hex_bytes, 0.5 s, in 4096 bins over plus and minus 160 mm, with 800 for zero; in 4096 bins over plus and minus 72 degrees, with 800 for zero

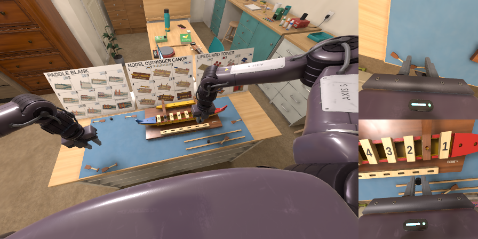R 119 570 365, 0 100 -1, 98 0 20, 15. L -413 556 213, 0 100 0, 90 0 43, 34. Base. Camera 683, 0 84 54, 100 0 0

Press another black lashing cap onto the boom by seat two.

B769227397FF808801FFF800800800800800800B0B800800800
